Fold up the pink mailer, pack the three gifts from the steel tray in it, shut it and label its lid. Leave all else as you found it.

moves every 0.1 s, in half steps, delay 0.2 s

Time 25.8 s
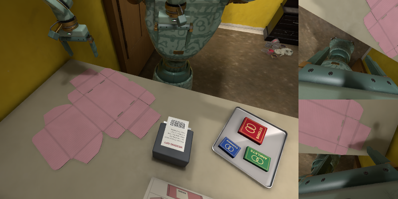C553 R419598392500600499401500511110e402540462 L518588387500600500401500511110e588523368

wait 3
Re497498499 Le500498500
R500502500e497494497 L500502500e499494503
R501502502e497492497 L501502502e499492503
Re497494499 Le501494502
Re497490499 Le499492503
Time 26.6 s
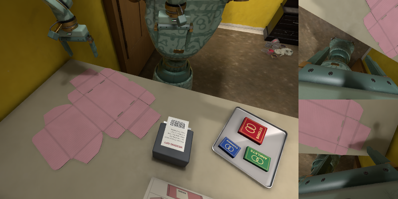C553 R419599392500600500401500511110e401539462 L518589387500600500401500511110e588522368

Re497488497 Le500490504
R501500502e497488497 Le500486504
Re499486496 L501502502e500488504
Re499486498 L502502499e500486506
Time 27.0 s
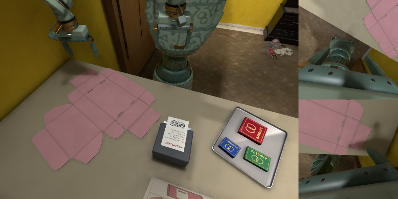C553 R419599392500600500401500511110e401537461 L518588387500600500401500511110e587519369

Re499486498 Le500488506
R503498501e501484497 Le498488507
Re501484497 Le498488507
Re501486497 Le498488507
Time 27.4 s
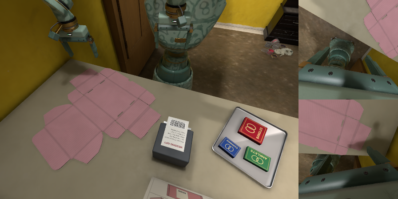C553 R419599392500600500401500511110e401534461 L518589387500600500401500511110e587516371

Re501486497 Le498488507
R500498500e502486499 Le498490507
R501496502e504484499 Le498488507
Re504486499 Le498488507
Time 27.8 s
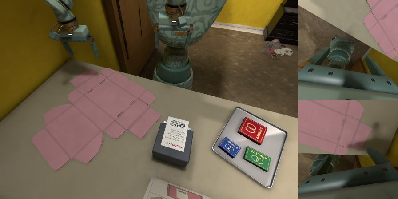C553 R419599392500600500401500511110e401531460 L518589387500600500401500511110e587514372

Re503490497 L502498499e500492504
Re501492497 L502498499e499494503
R502496499e502494499 Le499496503
Re502496499
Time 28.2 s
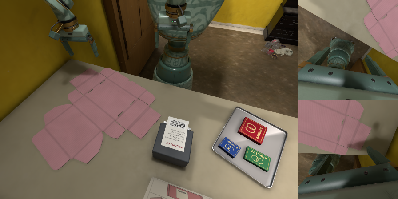C553 R419599392500600500401500511110e401528460 L518589387500600500401500511110e587512373

hold
hold
hold
R500498500
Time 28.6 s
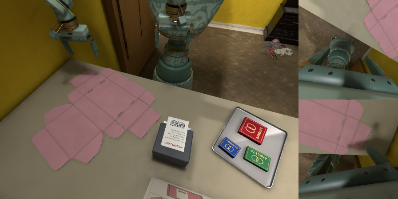C553 R420598392500600499401500511110e402528460 L518589387500600500401500511110e587512373

hold
R506496504503502503460
R520490507511506511460
R540482508523508519460 L500498500
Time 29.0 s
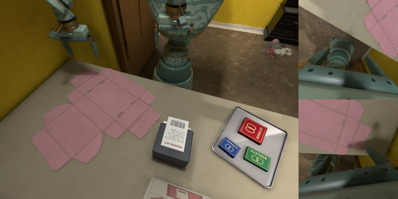C553 R419598392500600500401500512110e402528460 L518588387500600500401500511110e587511373

R563474512535510529483e520552415
R582472506539504534500e533542382
R598476492538486526500e545518364
R600486482530468512500e547492374
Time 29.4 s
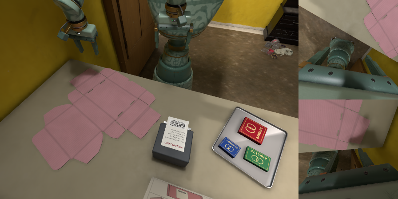C553 R430595395484597520403481516060e406538443 L518588387500600500401500511110e587511373

R584500480514456497500e536488417
R566512482498448484500e520510469
R550520485483446474500
R535522491471446471500
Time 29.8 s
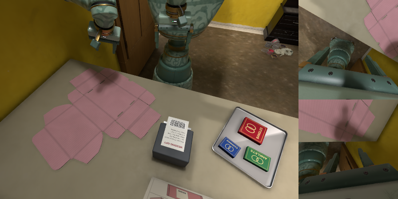C553 R450594391472591530404475488060e414538425 L518588387500600500401500511110e587511373

R522518496463450472500
R512514502456454475500
R503510507447458480500
R497502508451466485500
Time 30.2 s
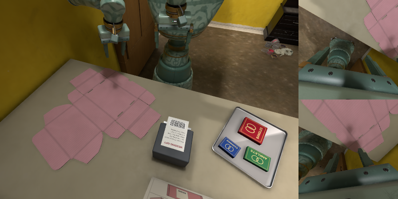C553 R457598389485599499412486455060e410546440 L518588387500600500401500511110e587511373

R498496505471480492500
hold
hold
hold
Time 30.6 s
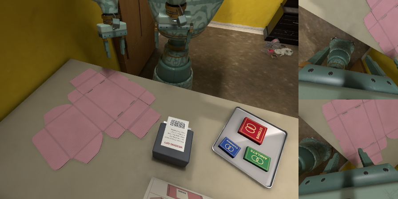C553 R457598390497595470421479442060e405540454 L518588387500600500401500511110e587511373

Re503512503
Re508528510
Re513542516
R500500500e518550519
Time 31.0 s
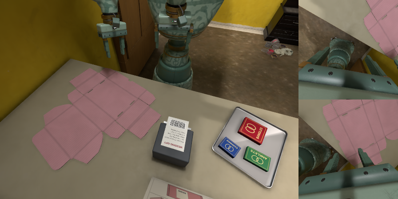C553 R457599390497595470421479442060e405543455 L518588387500600500401500511110e587512373

Re523558521
Re530566521
Re539574521
Re549578520
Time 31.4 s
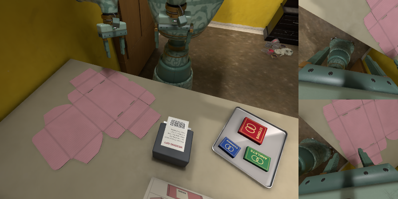C553 R457598390497595470421479442060e410555460 L518588387500600500401500511110e587511373

Re559580518
Re566580515
Re575576509
R503500501e581572504
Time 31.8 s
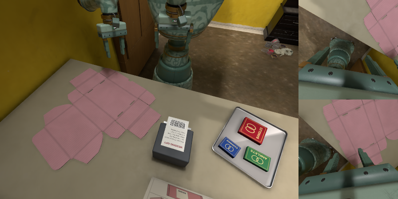C553 R456598390497595470421479442060e422572464 L518588387500600500401500511110e587511373

Re585564499
Re577552493
hold
Re513508495
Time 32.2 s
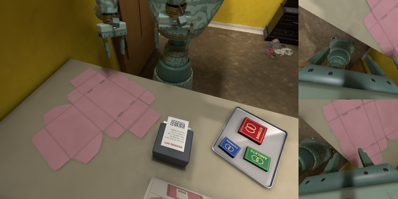C553 R456599390497595470421479442060e440586465 L518588387500600500401500511110e587511373

hold
hold
hold
B501500497
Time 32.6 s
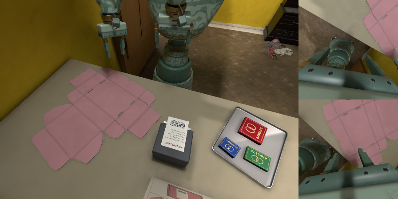C553 R456599390497595470421479442060e442587464 L518588387500600500401500511110e587511373

B503501488
B507502475
B511503463
B514504452
B516504443
